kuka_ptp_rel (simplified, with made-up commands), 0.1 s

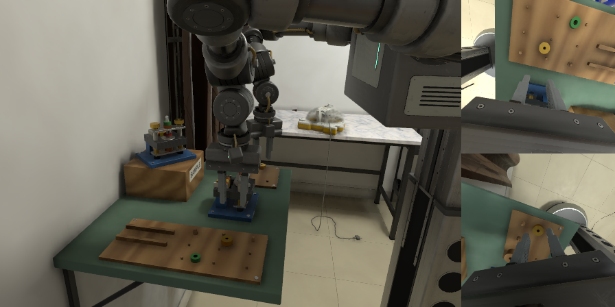R joints 93 26 -126 131 -61 -19 72, 356 -211 54, 0 0 -100, -89 -45 0, 34. L joints 99 19 -122 120 -61 -6 91, 418 156 88, -1 0 -100, 100 -10 -1, 34. Torso joints 805. Base. Camera 365 804 435, 9 -93 -35, -99 -10 2

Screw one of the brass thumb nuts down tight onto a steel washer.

R: PTP_REL {A1 -0.01, A2 0.00, A3 0.00, A4 -0.07, A5 0.01, A6 0.04, A7 -0.06}
L: PTP_REL {A1 -0.82, A2 1.75, A3 -0.75, A4 -0.42, A5 0.39, A6 -1.30, A7 -2.26}
